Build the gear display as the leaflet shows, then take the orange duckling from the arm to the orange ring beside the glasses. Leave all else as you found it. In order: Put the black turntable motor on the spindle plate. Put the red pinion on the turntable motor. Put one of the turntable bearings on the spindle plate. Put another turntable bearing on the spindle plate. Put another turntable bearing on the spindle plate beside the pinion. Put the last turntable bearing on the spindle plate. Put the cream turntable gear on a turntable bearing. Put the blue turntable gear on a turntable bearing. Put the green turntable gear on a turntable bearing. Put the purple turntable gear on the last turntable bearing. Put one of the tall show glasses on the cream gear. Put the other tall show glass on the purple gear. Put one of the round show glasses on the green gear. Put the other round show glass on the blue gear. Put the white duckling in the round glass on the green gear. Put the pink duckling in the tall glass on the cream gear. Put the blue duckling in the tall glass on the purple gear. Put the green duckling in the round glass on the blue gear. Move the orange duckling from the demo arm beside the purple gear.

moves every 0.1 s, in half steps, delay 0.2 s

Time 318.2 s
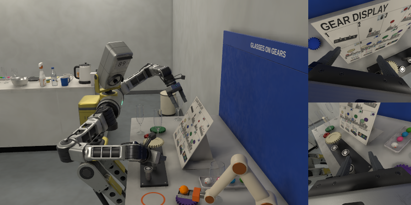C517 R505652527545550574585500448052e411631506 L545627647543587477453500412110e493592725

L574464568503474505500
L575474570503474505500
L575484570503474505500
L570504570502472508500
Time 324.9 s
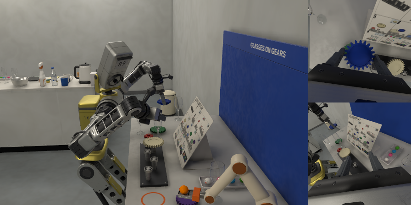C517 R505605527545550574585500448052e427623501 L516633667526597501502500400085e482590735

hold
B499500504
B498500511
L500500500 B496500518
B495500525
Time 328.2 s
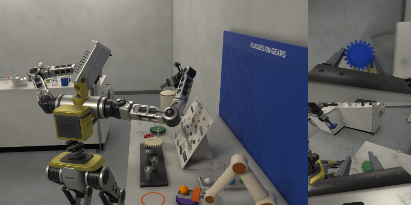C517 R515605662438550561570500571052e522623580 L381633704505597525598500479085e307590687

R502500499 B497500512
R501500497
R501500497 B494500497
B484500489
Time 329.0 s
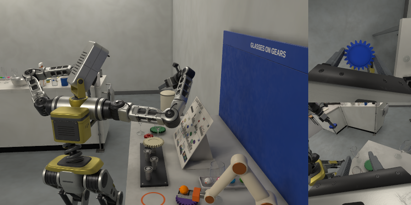C517 R514605648439550561571500570052e520623566 L380633692505597525597500478085e306590676

R500500496 B440502460
R501500497 B437502458
B436503457
B437503458
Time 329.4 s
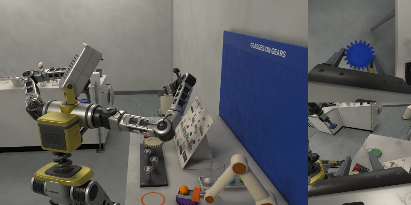C517 R512605608447550568579500561052e508623525 L385633668508597524594500466085e309590661

B441502460
B446502464
B454502469
B463501475
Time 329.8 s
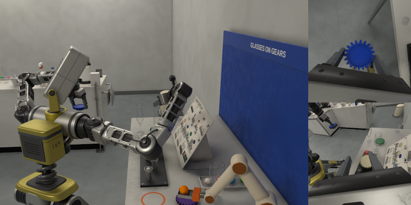C517 R505605567456550575586500551052e491623487 L387633643511597523589500455085e311590646

R500500504 B474500482
R501502506498500501500 L499502503 B485500490
B496500495
B504500491
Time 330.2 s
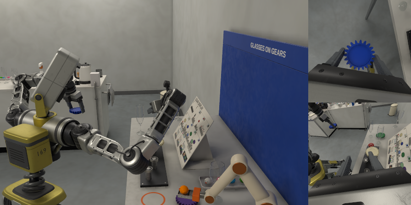C517 R500605549460550577589500546052e482623469 L386633631513597523586500450085e310590638

B509500480
R501500497 L504500500 B513499467
B517499456
B521499447
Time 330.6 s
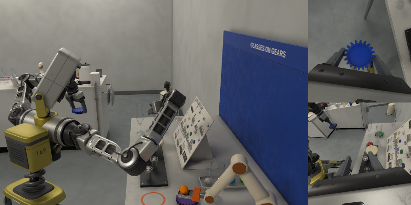C517 R502605545465550579591500541052e480623466 L394633633514597522583500445085e318590644

R502500499 B525499439
B527498433
B529498428
B530498424
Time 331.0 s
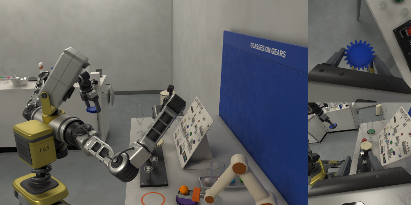C517 R508605529480550584597500523052e471623456 L418633636518597519572500431085e346590661

B531498423
B531498424
L502498499499502498500 B529498427
B527498432
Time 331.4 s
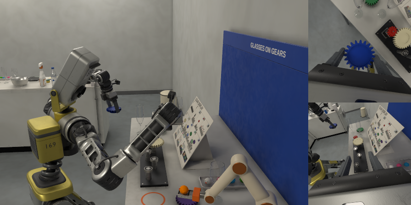C517 R512605508500550586600500500052e458623445 L448633633521597514554500416085e384590674

B525498439
B522499447
L498500501 B517499456
R498500501 B513500467
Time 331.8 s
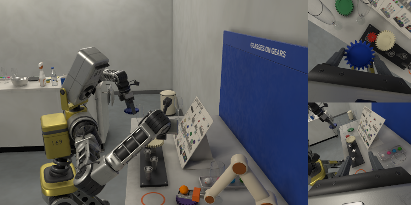C517 R511605490516550585598501481052e446623439 L472633625524597509536500407085e416590678

B509500479
R501500502 L498500501500498500500 B504500490
R501500502
hold
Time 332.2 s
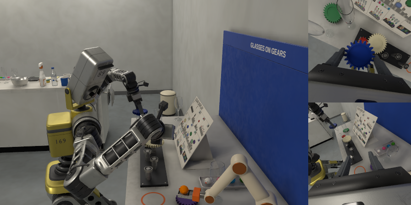C517 R509605484522550583597501474052e442623437 L481633622525597507530500405085e429590678

hold
hold
hold
L499506487500496500500
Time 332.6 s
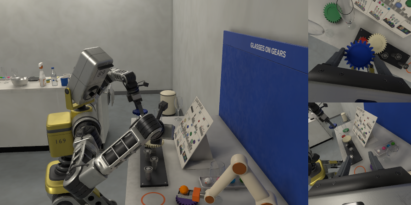C517 R509605484522550584597501474052e442623437 L480633621525597507530500405085e428590678

L499516470500492500500
L500528447500486500500
L500536428500482500500
L501542417500480500500
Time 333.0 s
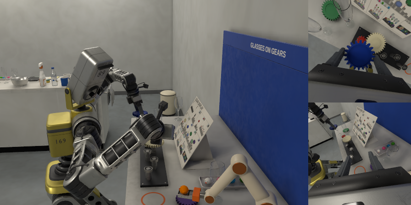C517 R509605484522550583597500474052e442623437 L480637615524597509536500407085e434588674

L500544412500478500500
R498500501 L499546410500478500500
L498546411500478500500e561488410
L498544411499478498500
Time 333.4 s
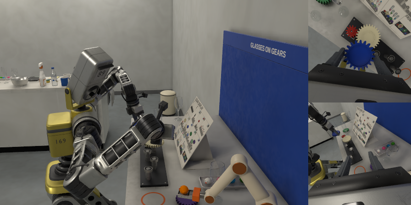C517 R509605484522550583597500474052e442623437 L480646596522597514551501414085e449585658

L499542410499476498500
L500542415498478501500
L499540422498480501500
L498530441499486498500
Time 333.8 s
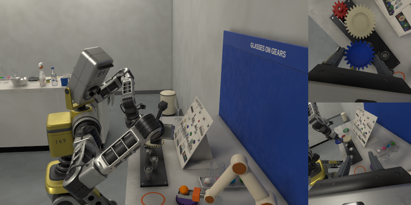C517 R509605484522550583597500474052e441623437 L480656577520597517565501424085e461585637

L499518462499490498500
L499508482
hold
hold
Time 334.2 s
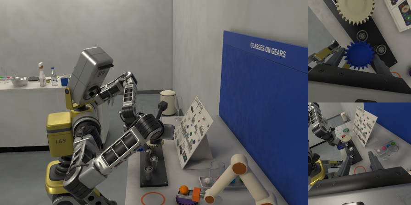C517 R509605484522550583597500474052e441623437 L480661567519597519571500430085e464587626

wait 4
L507502505502500499500
L514504513504500500500
L522508522504500500500
L530510529506502499500
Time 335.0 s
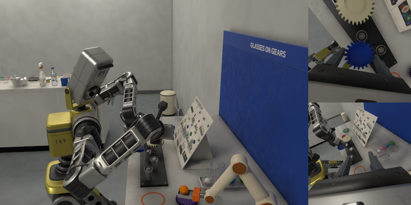C517 R509605484522550584597500474052e441623437 L481661569519596520571501430085e464587626

L533512534508502498500
L532512532510502497500
L525514523510502497500
L515512514507500496500
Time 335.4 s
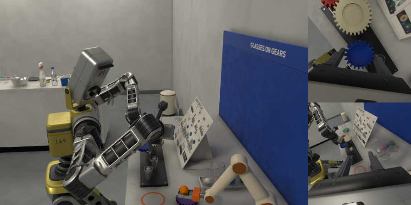C517 R509605484522550584597500474052e441623437 L488664576520595525570504429085e464589629

L507510508505500497500
L503506501503500498500
L500504500
hold
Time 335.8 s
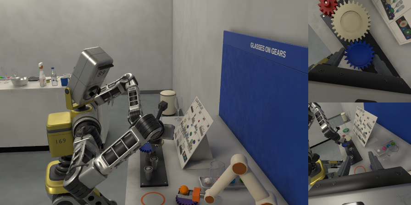C517 R509605484522550584597500474052e441623437 L490666577522593529570505429085e465590628

L500500500
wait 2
L499502498
L499504498
L500506500
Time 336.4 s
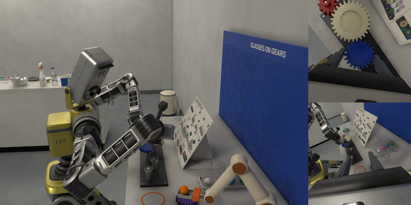C517 R509605484522550584597500474052e441623437 L490667577522593529570505429085e465590627

L498506501
L498506501
L500506500
L501504502
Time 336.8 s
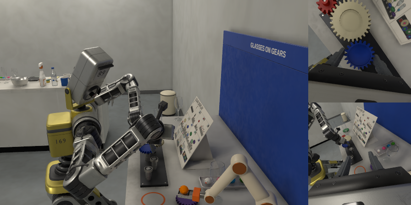C517 R509605484522550584597500474052e441623437 L490668577522593529570505429085e465590627

L502502503500502500500
L503504505
L501504506
L501504506495500503500
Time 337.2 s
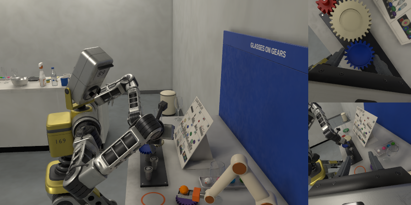C517 R509605484522550584597500474052e441623437 L490668578522593529570506428085e465590628

L501502502490500503500
L501500502489500504500
L501500502489500504500
L500502500492498502500
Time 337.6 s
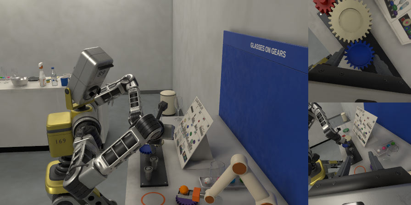C517 R509605484522550584597501474052e441623437 L491669578521595524569503428085e465592632

L499504498494500501500
L499506498
L500508500
L500508500
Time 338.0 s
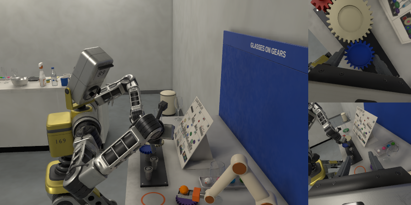C517 R509605484522550584597501474052e441623437 L490670578519596518569500428085e465593635

L500506500
L500508500
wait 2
R502500499 L500500500
hold
